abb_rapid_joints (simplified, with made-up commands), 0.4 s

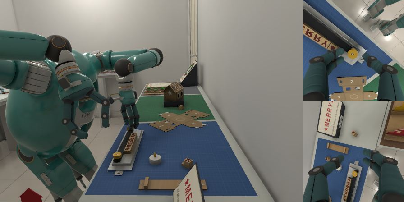R joints 96 124 -60 143 -96 73 29, 400 -398 176, 46 -22 -86, -84 -43 -34, 45, tips 0 -32 145, 12 30 147, -12 30 146. L joints 116 29 -77 110 -89 87 -120, 362 -66 55, 1 0 -100, -71 70 -1, 46, tips 0 32 146, 12 -31 147, -12 -31 147. Torso joints 390. Base. Camera 691 -855 379, -27 93 -26, 96 26 -6
T_ROB_R: MoveAbsJ [96.4,124.3,-60.1,143.4,-96.4,73.3,28.8], v10, fine, tool0;
T_ROB_R: g_MoveTo 44.6;
T_ROB_R: Set_thumb [0.0,-31.5,145.0];
T_ROB_R: Set_index [11.5,30.2,146.6];
T_ROB_R: Set_middle [-11.5,30.2,146.5];
T_ROB_L: MoveAbsJ [115.5,29.3,-76.8,109.5,-89.3,87.4,-119.6], v10, fine, tool0;
T_ROB_L: g_MoveTo 45.5;
T_ROB_L: Set_thumb [0.0,31.9,145.8];
T_ROB_L: Set_index [11.5,-30.6,146.8];
T_ROB_L: Set_middle [-11.5,-30.8,146.8];
Set_torso [389.5];
Set_base [0.0,0.0,0.0];

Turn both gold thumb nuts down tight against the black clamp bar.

T_ROB_R: MoveAbsJ [96.4,124.3,-60.1,143.4,-96.3,73.3,28.8], v10, fine, tool0;
T_ROB_R: g_MoveTo 45.4;
T_ROB_R: Set_thumb [0.0,-32.0,144.9];
T_ROB_R: Set_index [11.5,31.3,146.5];
T_ROB_R: Set_middle [-11.5,30.6,146.4];
T_ROB_L: MoveAbsJ [119.6,41.3,-71.0,126.8,-89.0,86.7,-84.9], v200, fine, tool0;
T_ROB_L: Set_thumb [0.0,32.1,145.9];
T_ROB_L: Set_index [11.5,-30.7,146.7];
T_ROB_L: Set_middle [-11.5,-30.5,146.9];
